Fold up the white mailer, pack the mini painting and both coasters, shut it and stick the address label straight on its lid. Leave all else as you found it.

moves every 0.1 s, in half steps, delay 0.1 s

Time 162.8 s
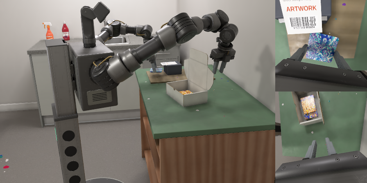C520 R600602601489595529594500533030e547537552 L530642755517598498483501401087e458562757

L519476381498530500500
L526474372498534500500
L530474370498536500500
L534476368500538500500
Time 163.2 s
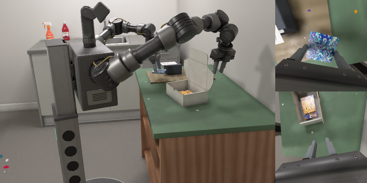C520 R600602601489595529594500533030e547537552 L535637730516598494461500408087e466558752

L538478369500540502500
L541478367500542500500
L545478367498542500500e574474430
L547480367498542500500e574474422
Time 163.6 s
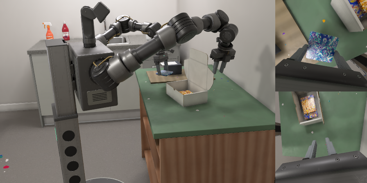C520 R600602601489595529594500533030e547537552 L543633703513599489436500423087e481553740

L548484371500540500500
L550488374500540500500
L552492378500538500500
L555492382498536500500
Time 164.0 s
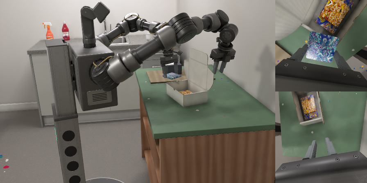C520 R600602601489595529594500533030e547537552 L554630675509599486416500446087e496550722

L557498390498532498500
L556500400500530498500
L553506416500524498500
L548508432500520498500
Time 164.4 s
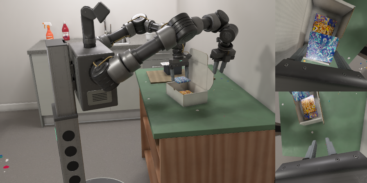C520 R600602601489595529594500533030e547537552 L564631657506599484407500462087e507551700

L529514462500512498500
L511516487
L500512502
hold
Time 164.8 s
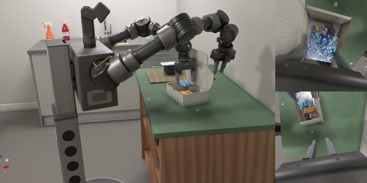C520 R600602601489595529594500533030e547537552 L568634652506599484405500467087e510553694

hold
hold
L500518500
L500538502
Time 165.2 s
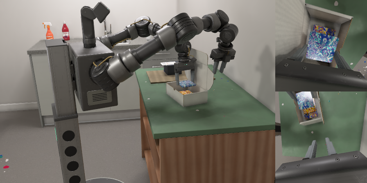C520 R600602601489595529594500533030e547537552 L568635652506599484405501467087e510554694

L498552502
L500548502
L500538500
L500526500
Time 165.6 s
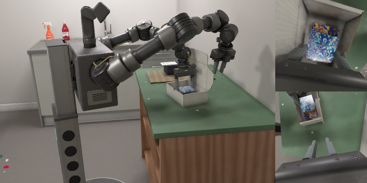C520 R600602601489595529594500533030e547537552 L568645652506599484406500467087e512560695

L498514498
L498508500500500500510
L500504500500500500509
hold
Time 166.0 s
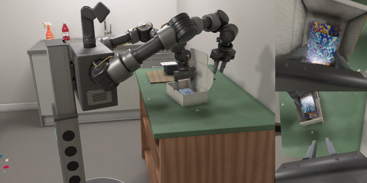C520 R600602601489595529594500533030e547537552 L568647652506599484406500467094e512562695

hold
hold
hold
L500484500
L500466500
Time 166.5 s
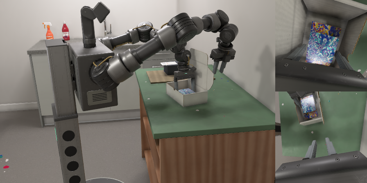C520 R600602601489595529594500533030e547537552 L568645652506599484406500467096e512561695

L500444500
L496434502500500500486
L483426513498500500500
L470424526496500500477
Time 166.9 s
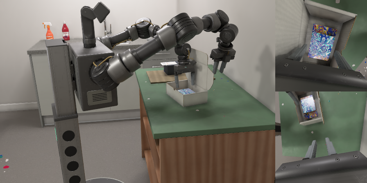C520 R600602601489595529594500533030e547537552 L567634653506598484406500467082e509553696

R500500506 L463424539496500500500
R501498512 L464422549494500500486
R503500518 L469424558494500502500
R504500520 L475430566494500502486
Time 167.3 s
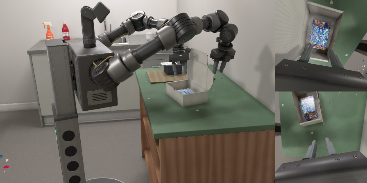C520 R600602603489595529594500533030e547538555 L560618662507598480406500467055e501544707

R506502525 L484434573494500500500
R506502529498500502500 L496440578492500499491
R506502529 L511450583492500499500
R508500529 L525460588494500500500
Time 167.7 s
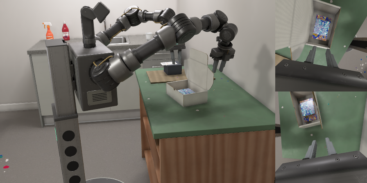C520 R601602609488595528594502533030e547539563 L559605680507596474406498467032e493538715

R508500525 L541474586494500500500
R506502523500500502500 L554486582494500500500
R505502518 L558496575496500500500
R503502516 L553502564498500500500
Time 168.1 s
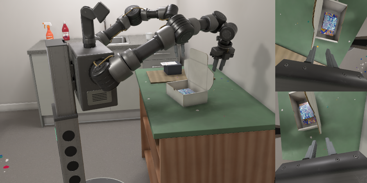C520 R602602613487595528594503533030e547541570 L568602695507595470406497467032e498539708

L533502539
R500498502 L513500515
hold
hold
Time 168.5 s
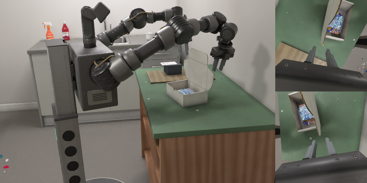C520 R603602614487595528594503533030e547541571 L573602700507595470406497467032e502542702

hold
hold
R498520506 L503520492500500500497
R493540511500500500494 L503540486500500498492
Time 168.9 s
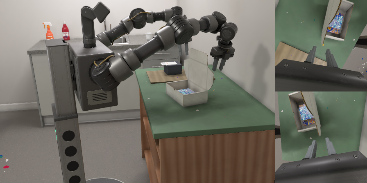C520 R602605615488595528594502533030e547542570 L573605699507595470406497467025e502542703

R493554515 L503554482
R495554516500500500487 L505552484500500500493
R493546513 L503546486
R493534509500500500496 L503532488500500500496
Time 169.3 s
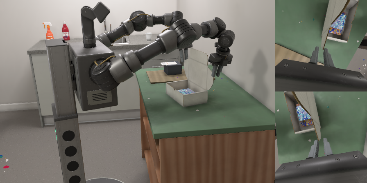C520 R601614618487595528594503534017e550547567 L574614697507595470406497467017e503547707

R498518506 L501518492
R498508502500500500487 L500508498500500500487
hold
R500500500 L500502500
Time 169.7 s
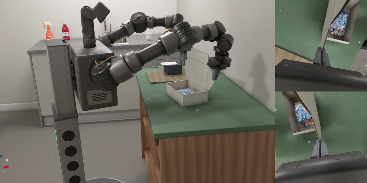C520 R601617618487595528594503533002e551548567 L574616696507595470405497467002e503549708

hold
R500500500500502500500 L500502500500498500500
R494502500500512500500 L494502498500488500500
R488502497500526500500 L488502495500474500500
R478502496500540500500 L481504490500460500500
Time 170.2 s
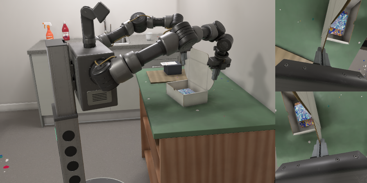C520 R600616618489595528596503528002e551548563 L573616695509595471407497462002e501548712

R472502498500552498500 L477504484500448498500
R466502501502562498500 L474504480500438496500
R464502503502568496500 L472504474500432496500
R463502509502570496500 L474504470498430496500
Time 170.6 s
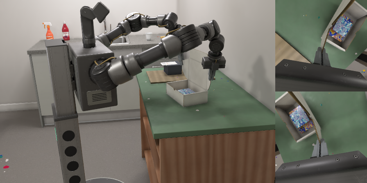C520 R594616617503595530600500490002e553549546 L568616692521595479428500430002e493550726

R463502513504568496500 L479504466498432496500e485492513
R463504517504568496500e496494494 L481506464498432494500e492478495
R462504519506568494500e493482509 L481506460499430492500e500470480
R462508521509566491500e492478519 L483510459499432486500e508472471
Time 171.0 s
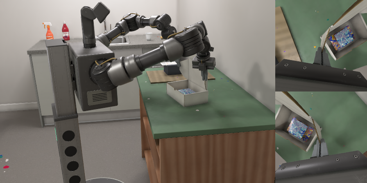C520 R587617619521594527583497445002e552548544 L564617686533594492469503405002e491547726

R462510521511564485500e488470531 L485514461499436482500e515480463
R464514521516560481500e489474541 L485518461500442476500e520478455
R466518519518554477500e486472553 L485520465500446472500e523474444
R469524518520546474500e485472561 L485526467501454468500e525476434
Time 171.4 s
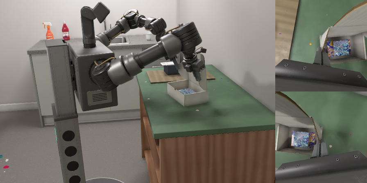C520 R580619623542588522551497414002e550543551 L560619679546588509513504401002e494542718

R471528512520536470500e478470573 L484530473503462462500e526476424
R475530506521524468500e478476578 L484532479505476462500e529480418
R480530500517514465500e475482588 L483534487509486463500e529482408
R484530497513504465500e470490598 L484534495513498465500e531496406
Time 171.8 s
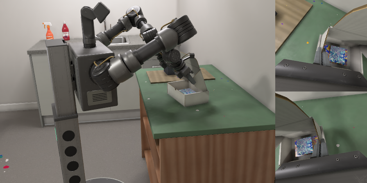C520 R574626625567570523529502404002e546539566 L557625673567570525537498407002e500538702

R489528493507496466500e468496602 L486532499514504469500e532506404
R492518495502494478500e476498570 L490522499512504481500e524508430
Le511504465
hold
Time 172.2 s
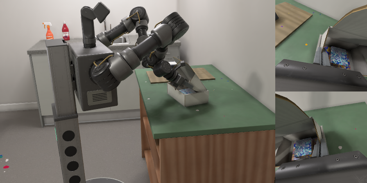C520 R572630624577558527532501405002e542539581 L555629673577558527534498406002e504539689

hold
R500498500500500500511
hold
hold
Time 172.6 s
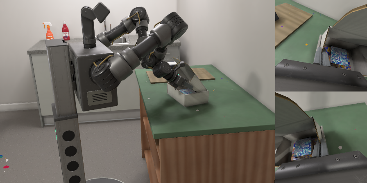C520 R572630624577558527532501405011e541539581 L555629673577558527535498406002e504539688

hold
R496498498
R486490495
R475480490500500500503e473468516
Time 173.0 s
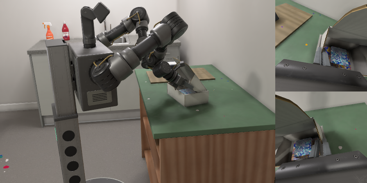C520 R571629624577558527532501405013e541538581 L555629673577558527534499406002e504539688

R463472487e454448526
R459470485e443444530
R459470485e448452524
R461462487502508506511e451450506
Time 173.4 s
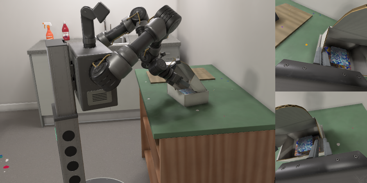C520 R564624622577558527532501405016e531528586 L555629673577557527534499406002e504539688

R461448491505520514500e449438482
R462436497510532521511e447428458
R466430501514542527500e450432442
R477428508515548533511e461444437
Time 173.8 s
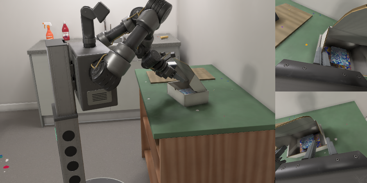C520 R556613620574564518516509402038e520515580 L555629673577557527534499406002e504539688

R491424515519554536500
R506430523519556538511
R522438530519558540500
R539450537519558540510
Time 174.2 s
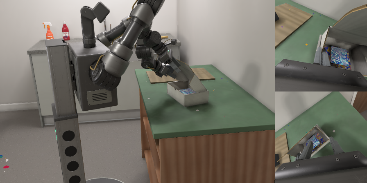C520 R555598623560580502475520405060e517509571 L555629673577557528534499406002e504539688

R553462544521558540500
R560476549521558538504
R562486547519558538500
R560498547519556536500
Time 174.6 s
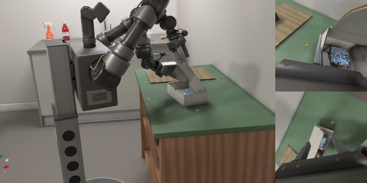C520 R566591632534594494434519427074e523517580 L555629673577558528535499406002e504539688

R555510544519554534500e518560580
R543522538518548529500e515556569
R528530530514542525500e516552549
R507538517510530521500
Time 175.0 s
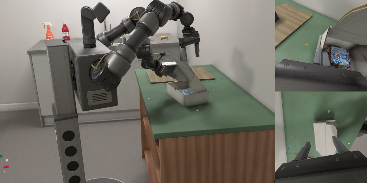C520 R575594641509600498410508458074e526528594 L555629673577558528534499406002e504539688

R482540501503514514500
R469540490499504510500
R469540490
R477546492498500506500
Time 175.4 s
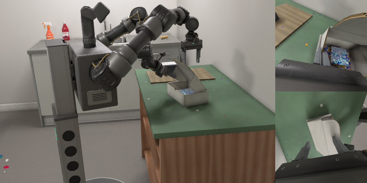C520 R571602641499600500406499467074e532531590 L555630673577557528534499406002e505539687

R486552495497498508500
R496552498497500510500
R504544500497500508500
R508536503497500508496
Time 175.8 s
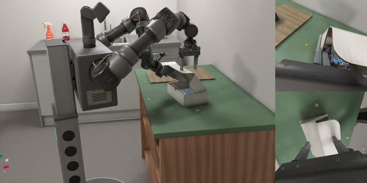C520 R570610640494600498406493467074e535536590 L555630673577557528534499406002e505539687

R508530503498498506500
R506524502498498502488
R502518500500500496500
R504514500503500486490
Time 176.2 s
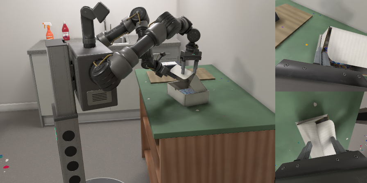C520 R570615640490599496406489467062e536540592 L555629673577557528535499406002e505539687

R506514500508500477500
R510512503510500471490
R512510503510500471492 L500500500
R508508503510498473490
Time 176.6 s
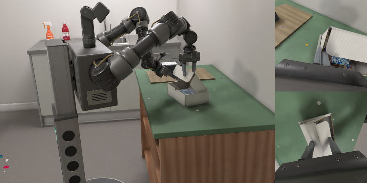C520 R571617640505600502406505467043e540538583 L555630673577557528535499406002e505539687

R510506505510498473500
R510504505508500479491
hold
hold
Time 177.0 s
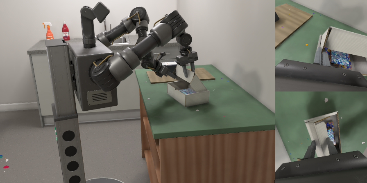C520 R573618641521598507408522468035e541537578 L555629673577558528535499406002e504539688

hold
R502502502500500500497
hold
R504502502500500498509
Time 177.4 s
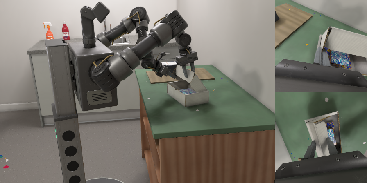C520 R573618641521598507408522468034e541537578 L555629673577558528535499406002e504539688

R502502500
hold
hold
hold
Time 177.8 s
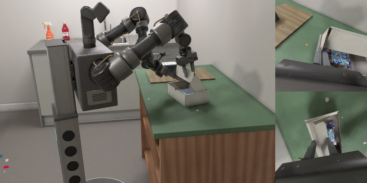C520 R573618641521597507408522468036e541537578 L555629673577558528534499406002e504539688

L500502500500500500511
hold
hold
hold
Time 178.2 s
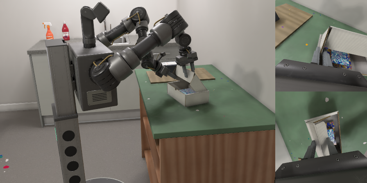C520 R572618641521597507408522468036e541537578 L555630673577558528534499406013e504539688

L500498500
R500504500502498496500 L492492497e491480487
R496506498503496492500 L480484494500500500503e482462469
R491514493505496482500 L469476490e479456458
R485524493508498473500 L461470485e479458462
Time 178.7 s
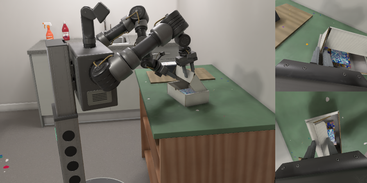C520 R572618641524597509409526467036e542536576 L553628672577558528534499406016e502534682

R481532490513500467500 L459470485e479460466
R483536491513500465500 L463472489498498502512e474462476
R485538493513500463500e497502514 L474476518492492501500
R487538493513500463500 L486482551482484503513
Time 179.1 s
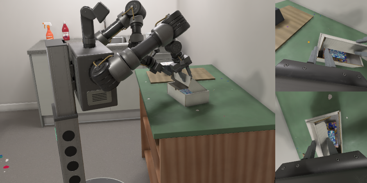C520 R568624639546587517418549470036e543537574 L545621670576558528535498406028e497526679

R488538495513500465500 L493490584474476504500
R490536497508500473504 L498494602470470504512
R490526495498500500500 L499498614467468505500
R488516495488500527511 L502500623465464505513
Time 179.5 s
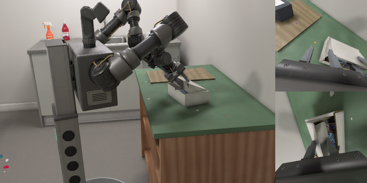C520 R565631638562575523429566474041e542539581 L543619690569566529553481418053e488526707

R487508493485500543500 L504504629461462505500e416554676
R482506495484498545509 L506506633459460505512
R483512493485498543500 L505506637459460505500
R482516495485500539505 L507506637459460505512
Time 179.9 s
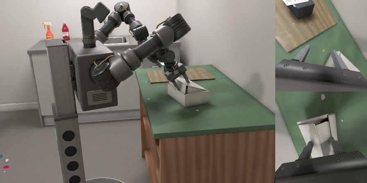C520 R563632637541590515416544469060e545540574 L544620713559575528572466439078e470537739

R484524495487500535500 L508506633459460505500
R488528497490500531500 L510506631459460505500
R492528497492500523500e507518511 L510508625461462505500e456554547
R494526500495500516500 L510508623463464505500e473556536
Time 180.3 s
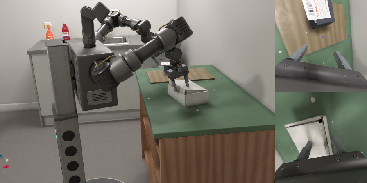C520 R560637636519598507408521467065e547545575 L546621740550585520586456473090e457549753

R496520500 L509508617467466505500
R498516500498498504500 L507506609470468504500
L509504591476474502500
L506504573480478502500
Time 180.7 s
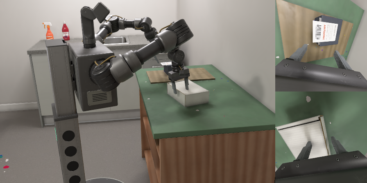C520 R560639636515599506407516466065e547546576 L547623763543590510590456504090e457556756

L505502544
hold
hold
hold
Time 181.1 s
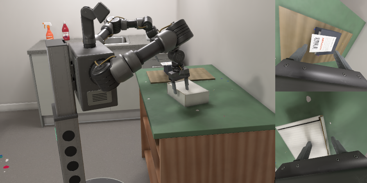C520 R560640636515599506407516466065e547546576 L548623771542591506590458514090e459557755

L502500500
L502504502
R498494500 L506518500
R498480500 L512536501
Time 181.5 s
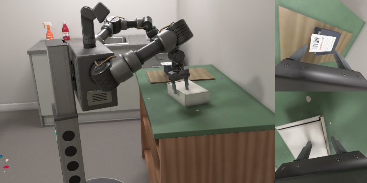C520 R560639636515599506407516466065e547546576 L548624771542591507590458513090e459558755

R500456500 L520548504
R502440500500498500487 L526554504
R508442497498484498500 L524544504
R514454495498466498472 L516530501
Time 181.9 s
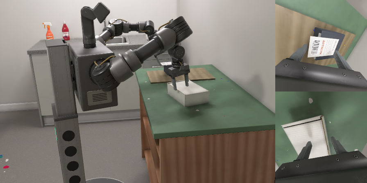C520 R560631636515599506408516464058e545540574 L553634772541591507590458513090e464563755

R523466492496450498500 L508504501
R527472492496440498485e492476479 L502484498
R529478490496432496500e494478479 L500470498
R531482488496428496486e496482478 L498468500
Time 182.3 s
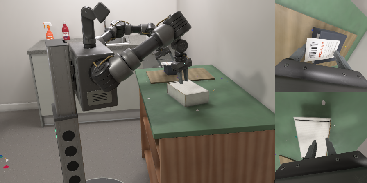C520 R564624635514599508427516434023e543535570 L554634772542591507590458513090e465562754

R533490489496426496500e498490480 L500474500
R535494489496422496490e497492484 L502480500500500500478
R533496491496422496500 L500490500
R533496491496424496500 L496496500500500500460
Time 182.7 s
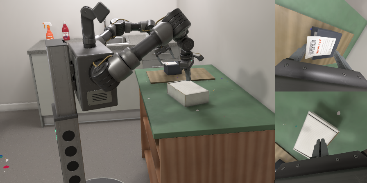C520 R571622632511599513471515406000e543533567 L554629772542591507590458513089e465560754

R529498490496430496500 L490502499500500500462
R527500490496436496500 L486504497498500500460
R523502490496444496500e506508496 L482502497500500500469
R519502491498452498500e512516495 L482502497500500500471
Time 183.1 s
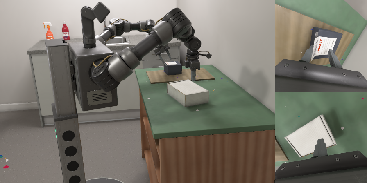C520 R577621631507599514518513402000e543534566 L552630771542591506590458514035e462560755

R510502495500472498500e510514495 L486502499
L490504497500500500486
hold
R500498500500500500500
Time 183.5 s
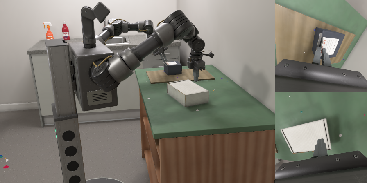C520 R579622630506599515534512407000e544536565 L549630771542591507590458514000e460561756

hold
L500500500
hold
hold
